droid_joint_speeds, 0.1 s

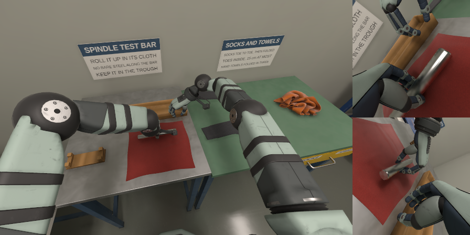R joints 97 8 5 29 -60 -51 -49, 632 -116 927, 13 3 -99, -4 100 2, 23, tips 13 21 105, 18 57 105, 3 57 105, -10 57 102. L joints 115 -4 44 89 43 12 1, 564 -4 887, 0 -1 -100, -100 5 0, 16, tips 13 -21 105, 19 -50 106, 4 -50 106, -10 -52 103. Torso joints 730. Base. Camera 136 -15 1461, 66 -12 -74, -18 -98 0

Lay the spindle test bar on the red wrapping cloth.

[0.00, 0.00, 0.01, 0.00, 0.00, -0.01, 0.00, 0.71, 0.000, 0.000, 0.000, 0.000, 0.000, 0.000, 0.000, 0.000, 0.000, 0.000, 0.000, 0.000, -0.05, -0.01, -0.03, -0.03, -0.04, 0.02, -0.04, 0.99, 0.000, 0.000, 0.000, 0.000, 0.000, 0.000, 0.000, 0.000, 0.000, 0.000, 0.000, 0.000, 0.000, 0.000, 0.000, 0.00]
